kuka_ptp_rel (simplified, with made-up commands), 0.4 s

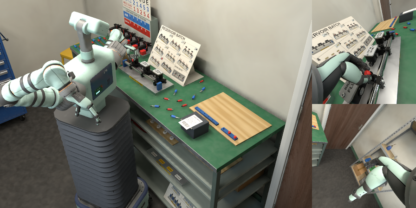R joints 44 126 -10 98 149 -95 42, 353 -433 505, 0 0 -100, 100 0 0, 81, tips 13 -10 103, 18 89 104, 3 90 105. L joints -43 19 95 86 139 -131 0, -114 596 108, 22 -29 -93, -89 -44 -7, 11, tips 13 -26 104, 20 -49 106, 5 -51 105. Torso joints 310. Base. Camera 1057 -1141 1284, -40 69 -60, 88 47 -4

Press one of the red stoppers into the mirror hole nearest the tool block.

L: PTP_REL {A1 0.62, A2 -1.13, A3 1.46, A4 2.85, A5 -2.38, A6 0.94, A7 -0.47}
L: GRIP(8.2)
